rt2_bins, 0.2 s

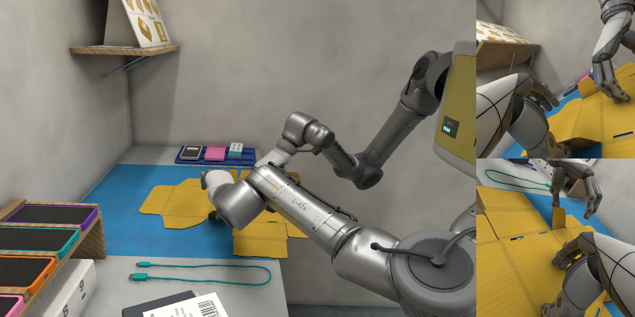R 536 -164 868, 1 0 -100, 89 46 1, 66, tips 12 9 133, 25 92 135, 7 92 135, -11 93 131. L 675 -53 915, 19 -58 -79, -25 75 -61, 67, tips 12 -8 134, 25 -92 136, 7 -92 135, -11 -93 131. Base. Camera 633 731 1316, -1 -94 -34, -100 0 3

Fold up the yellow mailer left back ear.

0 128 128 128 128 128 128 93 128 128 128 128 128 128 128 128 128 128 128 128 127 113 134 128 128 128 94 128 127 128 128 128 128 128 128 128 128 128 128 128 128 128
